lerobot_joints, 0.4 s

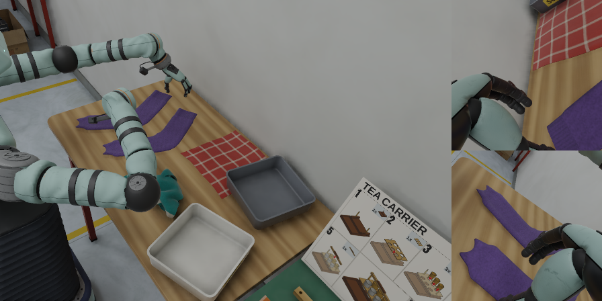R joints 84 71 -51 128 112 -75 36, 441 -96 957, -1 0 -100, 45 89 -1, 54, tips 13 6 105, 18 73 105, 3 73 105. L joints 101 20 -47 41 91 -80 9, 720 -14 955, 9 9 -99, -66 75 1, 54, tips 13 -6 105, 18 -73 105, 4 -73 106. Torso joints 155. Base. Camera 50 -988 1784, 51 52 -68, 77 -63 10
{"right_j1.pos": 84.3, "right_j2.pos": 71.0, "right_j3.pos": -51.0, "right_j4.pos": 127.8, "right_j5.pos": 111.6, "right_j6.pos": -74.6, "right_j7.pos": 35.7, "right_grip.pos": 67, "right_thumb_x.pos": 12.9, "right_thumb_y.pos": 6.1, "right_thumb_z.pos": 104.8, "right_index_x.pos": 17.8, "right_index_y.pos": 72.6, "right_index_z.pos": 105.4, "right_middle_x.pos": 3.5, "right_middle_y.pos": 72.7, "right_middle_z.pos": 104.8, "left_j1.pos": 101.0, "left_j2.pos": 19.7, "left_j3.pos": -46.6, "left_j4.pos": 40.6, "left_j5.pos": 91.1, "left_j6.pos": -79.8, "left_j7.pos": 9.1, "left_grip.pos": 67, "left_thumb_x.pos": 12.9, "left_thumb_y.pos": -6.0, "left_thumb_z.pos": 104.8, "left_index_x.pos": 17.8, "left_index_y.pos": -72.7, "left_index_z.pos": 105.4, "left_middle_x.pos": 3.5, "left_middle_y.pos": -72.9, "left_middle_z.pos": 105.7, "t1.pos": 154.6, "forward.pos": 0.0, "left.pos": 0.0, "turn_left.pos": 0.0}

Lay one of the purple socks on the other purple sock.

{"right_j1.pos": 84.9, "right_j2.pos": 67.1, "right_j3.pos": -52.0, "right_j4.pos": 125.8, "right_j5.pos": 110.6, "right_j6.pos": -74.6, "right_j7.pos": 33.8, "right_grip.pos": 68, "right_thumb_x.pos": 12.9, "right_thumb_y.pos": 5.1, "right_thumb_z.pos": 104.9, "right_index_x.pos": 17.7, "right_index_y.pos": 72.8, "right_index_z.pos": 105.4, "right_middle_x.pos": 3.5, "right_middle_y.pos": 72.8, "right_middle_z.pos": 104.8, "left_j1.pos": 103.8, "left_j2.pos": 15.6, "left_j3.pos": -44.8, "left_j4.pos": 29.1, "left_j5.pos": 91.8, "left_j6.pos": -76.3, "left_j7.pos": -1.8, "left_grip.pos": 68, "left_thumb_x.pos": 13.0, "left_thumb_y.pos": -5.0, "left_thumb_z.pos": 104.9, "left_index_x.pos": 17.7, "left_index_y.pos": -72.8, "left_index_z.pos": 105.4, "left_middle_x.pos": 3.5, "left_middle_y.pos": -72.9, "left_middle_z.pos": 105.8, "t1.pos": 154.7, "forward.pos": -0.1, "left.pos": -0.1, "turn_left.pos": 0.0}
